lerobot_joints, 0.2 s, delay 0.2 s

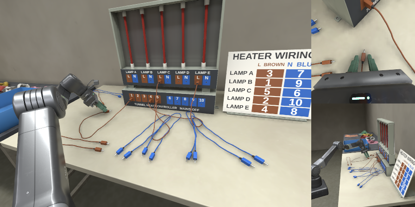R joints -28 72 21 -32 87 93, 806 202 29, 24 -47 -85, -89 -46 0, 27. Torso joints 322. Base. Camera 45 -176 430, 89 8 -45, 5 -99 -9
{"j1.pos": -28.1, "j2.pos": 72.3, "j3.pos": 21.5, "j4.pos": -32.0, "j5.pos": 87.3, "j6.pos": 92.8, "grip.pos": 24, "t1.pos": 321.8, "forward.pos": 0.0, "left.pos": 0.0, "turn_left.pos": 0.0}

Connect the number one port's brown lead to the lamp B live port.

{"j1.pos": -27.9, "j2.pos": 72.7, "j3.pos": 22.4, "j4.pos": -32.1, "j5.pos": 86.0, "j6.pos": 93.3, "grip.pos": 24, "t1.pos": 321.8, "forward.pos": 0.1, "left.pos": 0.0, "turn_left.pos": 0.0}
